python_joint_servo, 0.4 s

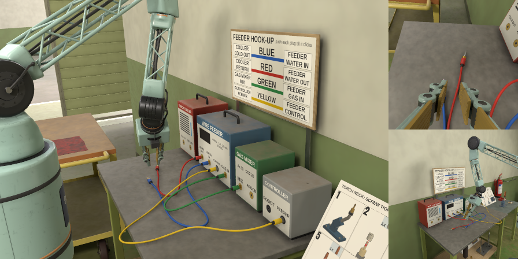R joints -23 59 137 -42 -46 -20, 527 382 116, 12 57 -82, 99 -17 2, 28. Torso joints 350. Camera 117 -1075 726, 37 88 -31, 92 -40 -5
arm.servo_j([-0.395, 1.024, 2.388, -0.731, -0.797, -0.354])
arm.gripper.move(0.028)
torso.move(0.350)

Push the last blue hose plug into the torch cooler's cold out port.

arm.servo_j([-0.384, 1.068, 2.349, -0.855, -0.768, -0.365])
